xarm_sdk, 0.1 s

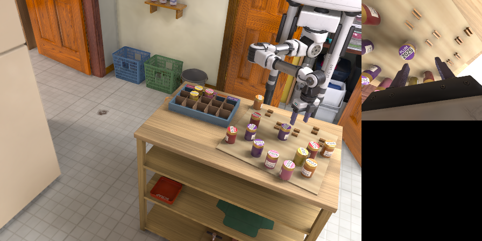R 726 53 969, 0 -1 -100, -71 71 0, 66. Base. Camera 1989 -33 1783, -74 -30 -60, -42 91 6
arm.set_servo_cartesian([726.4, 52.8, 969.2, -180.0, -0.4, -135.0])
arm.set_gripper_position(511)
base.move(0.0, 0.0, 0.0)

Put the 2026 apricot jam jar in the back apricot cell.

arm.set_servo_cartesian([740.3, 113.3, 970.0, -179.9, -0.1, -135.0])
base.move(0.0, -0.1, 0.0)
